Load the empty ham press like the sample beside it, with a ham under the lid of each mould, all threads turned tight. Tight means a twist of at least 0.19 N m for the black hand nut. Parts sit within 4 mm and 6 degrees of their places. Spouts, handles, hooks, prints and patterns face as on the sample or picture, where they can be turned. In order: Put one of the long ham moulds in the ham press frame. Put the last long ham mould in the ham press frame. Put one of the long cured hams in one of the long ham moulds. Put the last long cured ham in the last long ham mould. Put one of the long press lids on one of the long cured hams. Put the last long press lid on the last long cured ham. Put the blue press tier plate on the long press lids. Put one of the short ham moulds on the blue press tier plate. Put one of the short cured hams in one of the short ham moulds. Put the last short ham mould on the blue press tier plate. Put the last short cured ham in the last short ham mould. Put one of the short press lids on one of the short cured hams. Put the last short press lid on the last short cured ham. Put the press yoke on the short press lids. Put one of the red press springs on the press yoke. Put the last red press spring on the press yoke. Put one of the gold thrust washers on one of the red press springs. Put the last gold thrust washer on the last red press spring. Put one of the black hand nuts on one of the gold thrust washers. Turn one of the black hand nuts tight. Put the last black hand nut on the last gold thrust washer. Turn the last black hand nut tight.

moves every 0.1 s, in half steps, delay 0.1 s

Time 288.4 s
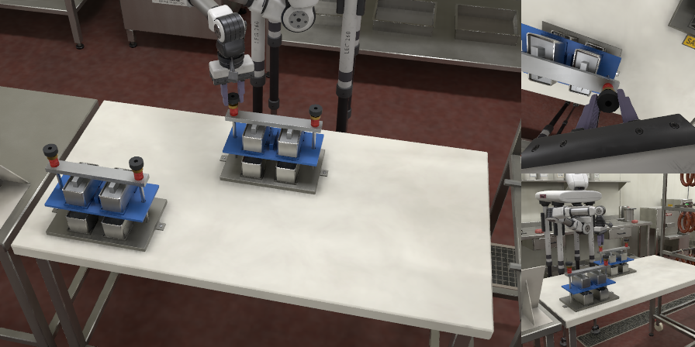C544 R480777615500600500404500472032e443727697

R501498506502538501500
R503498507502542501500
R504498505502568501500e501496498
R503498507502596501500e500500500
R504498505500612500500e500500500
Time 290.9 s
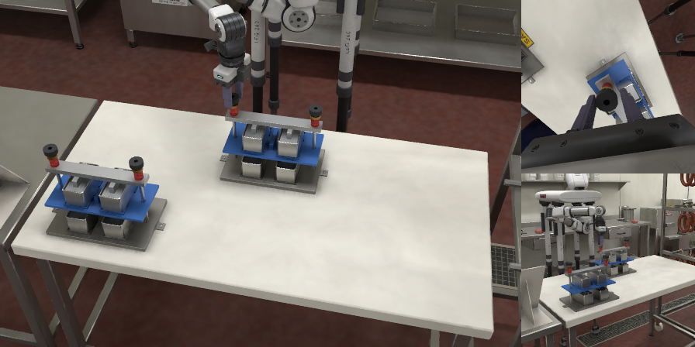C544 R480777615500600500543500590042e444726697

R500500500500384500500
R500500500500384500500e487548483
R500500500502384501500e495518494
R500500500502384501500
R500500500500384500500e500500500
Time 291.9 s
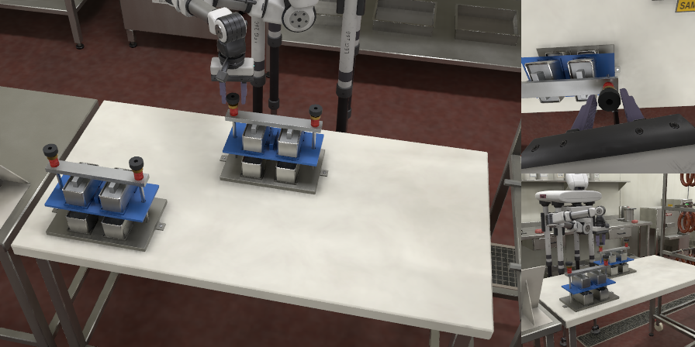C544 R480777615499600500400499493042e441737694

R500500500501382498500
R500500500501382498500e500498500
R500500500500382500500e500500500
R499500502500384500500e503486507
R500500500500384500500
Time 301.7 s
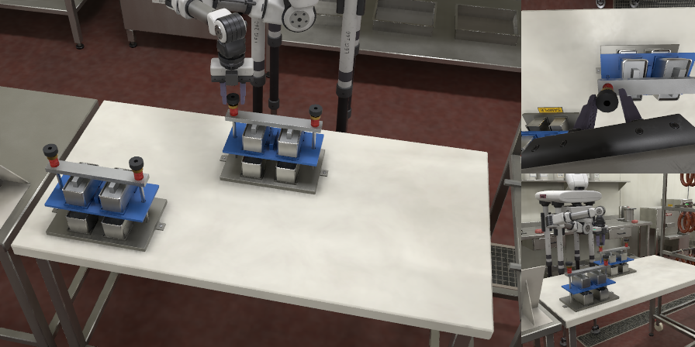C544 R479777615500600500600500500034e440739694

hold
hold
hold
R504500501500526500500
R504500501500554500500
R504500501500582500500
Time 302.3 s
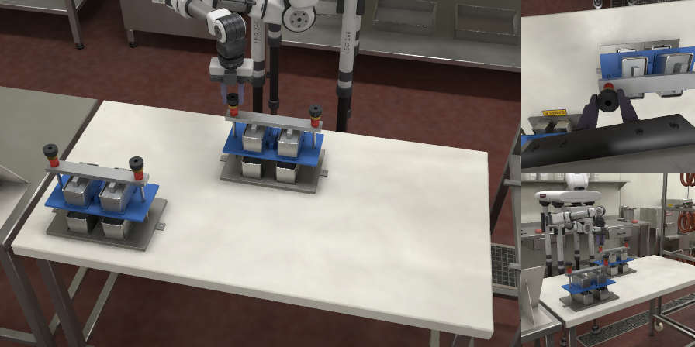C544 R479777615499600500600501493032e440738694

R502500501500602500500e511458513
R502500501500614500500
R502500501500618500500
R502500501500616500500e508480506
R502498501500616500500e507486505
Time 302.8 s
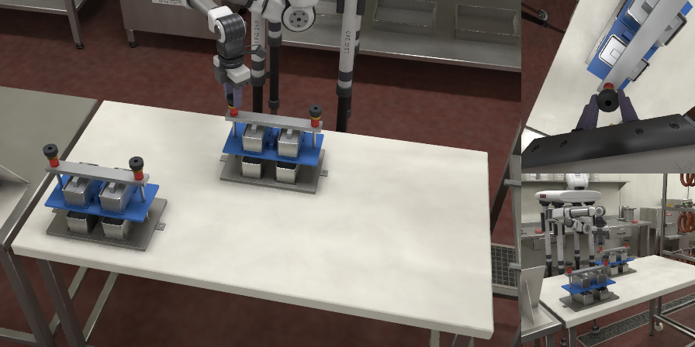C544 R480777615500600500549500413032e443729697

R502498501500616500500e500502500
R502498501500616500500e502494501
R502498501500616500500e498504499
R502498501500616500500e502494501
R503498502500616500500e498504499
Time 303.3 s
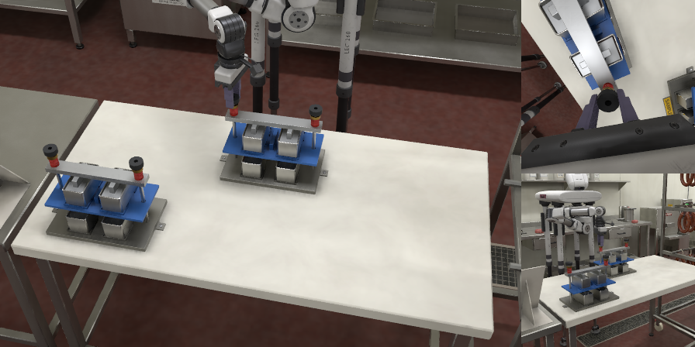C544 R480777615500600500451500413032e443728697

R502498504500616500500e502496501
R502498504500614500500e500502500
R502498504502614501500e500500500
R503498502500614500500e498508496
R503498502500616500500e500498500
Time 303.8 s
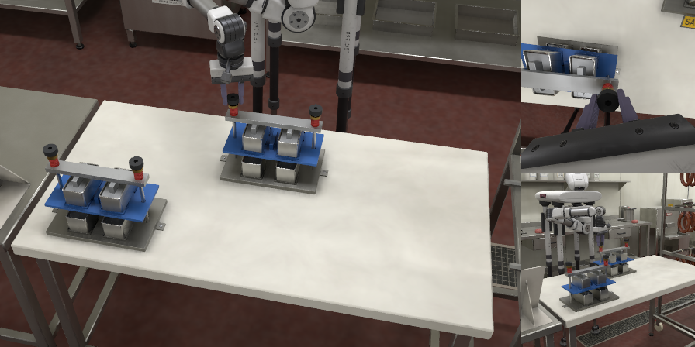C544 R480777615500600500400500498032e443728697

R503498502502616501500e500500497
R502498504500610500500e503492502
R503498502500584500500e500500500
R503498502502556501500e496510495
R503498502500542500500
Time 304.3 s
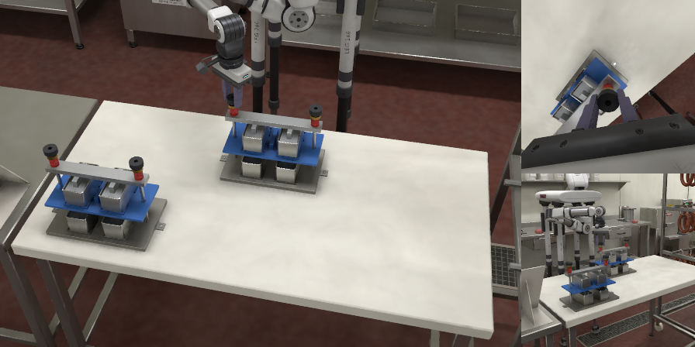C544 R479777615500600500432500573032e443728697

R503498502500538500500
R503498502500538500500
R503498502500542500500e503494500
R503498502500568500500e498508496
R503498502500596500500e500504497
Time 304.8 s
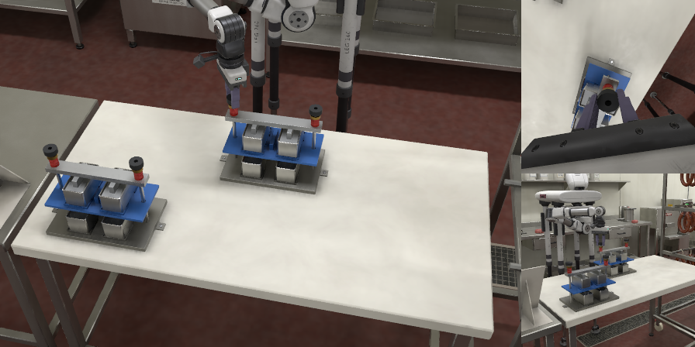C544 R479777615500600500469500595032e443727697

R503498502500610500500e500502497
R503498502500612500500
R503496502500606500500e511472505
R503496502500592500511
R503496502500556500500
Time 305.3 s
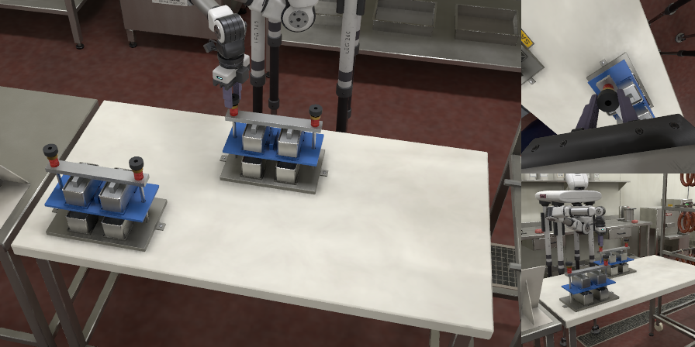C544 R479777615500600500559500581032e444725698

hold
hold
hold
R500500500
R498502499500498500500
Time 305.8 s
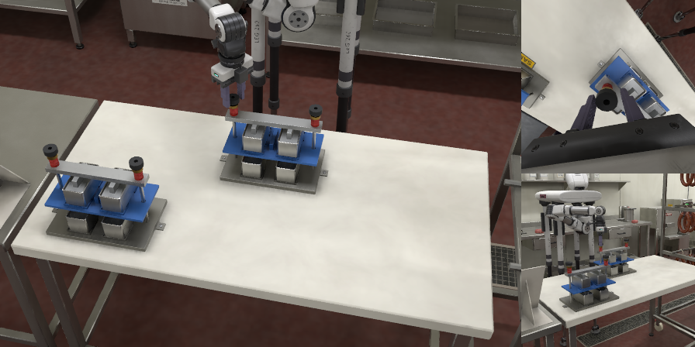C544 R480777615500600500571500570043e445722698

R500502500500484500500
R500502500500464500500
R501502498500430500500
R501502498501400498500
R500500500501386498500e483548486
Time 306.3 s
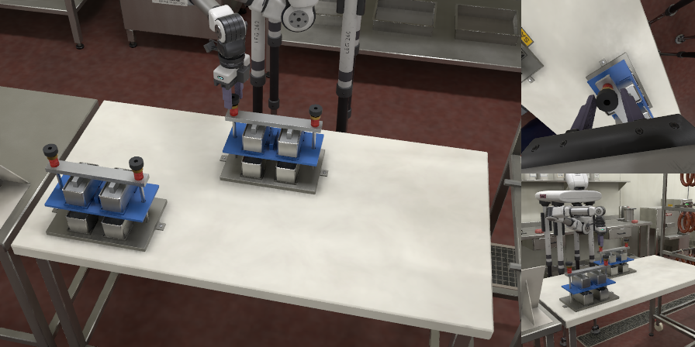C544 R480777615500600500550500586043e444725698

R500500500500384500500
R502500501500384500500
R502500501500382500500
R500500500500382500500e498512496
R500500500500384500500
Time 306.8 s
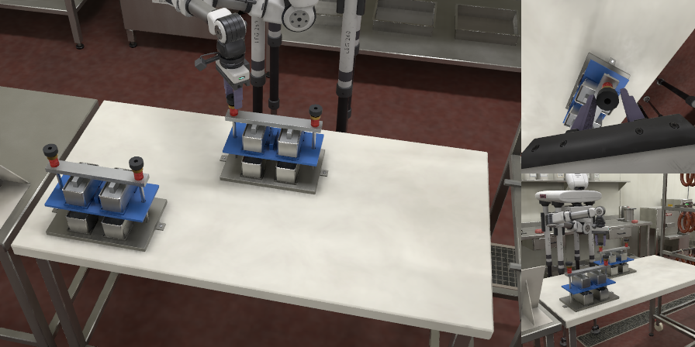C544 R480777615500600500442500582043e440737694

R500500500500384500500e502494501
R501500498500384500500
R500500500500384500500e502488504
R500500500500382500500
R499500502500382500500e500496503
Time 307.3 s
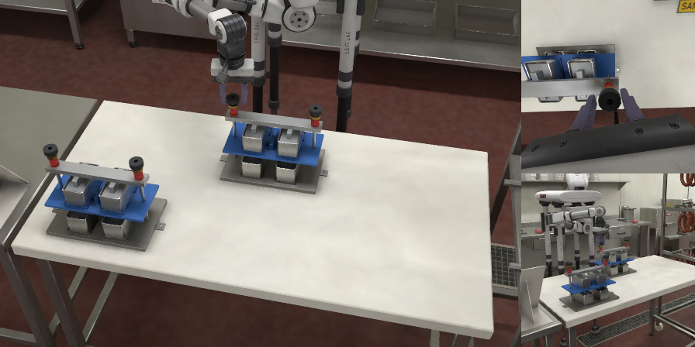C544 R480777615500600500400500492043e440737694

R500502500501384498500e500500500
R500500500500384500500e500502500
R501500498500384500500e500500500
R500500500500382500500e500500500
R500500500501382498500e502490504
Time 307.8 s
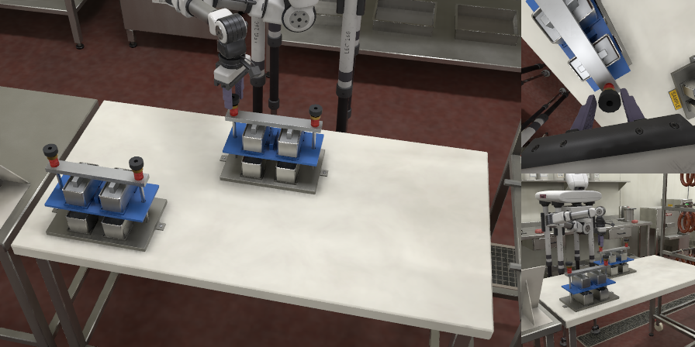C544 R480777615499600500457500410043e440737694

R500500500501384498500
R500498500500384500500e500496503
R500500500500384500500
R500500500500384500500e500498500
R500502500501382498500e500500500
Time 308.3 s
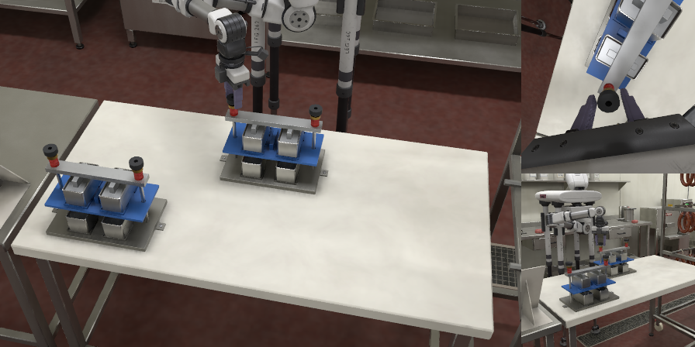C544 R480777615500600500557500418043e440737694

R498500499500384500500e502490504
R500500500500392500500e502494501
R500498500500408500500
R500500500500444500500
hold
